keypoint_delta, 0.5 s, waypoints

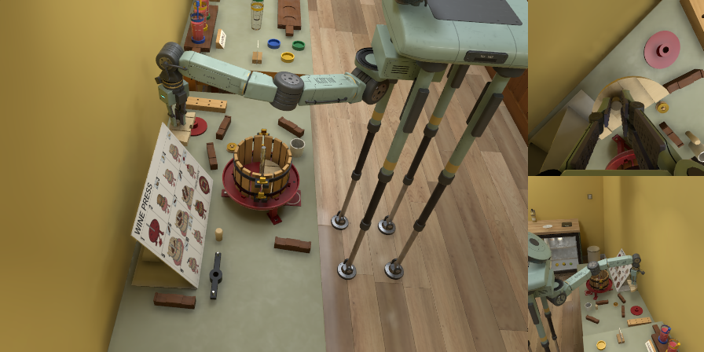R -232 997 1132, 0 100 0, 70 0 71, 15. Base. Camera 1180, 5 74 67, 100 -6 0

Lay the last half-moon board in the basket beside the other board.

R524397483511500511489500490 B500500500
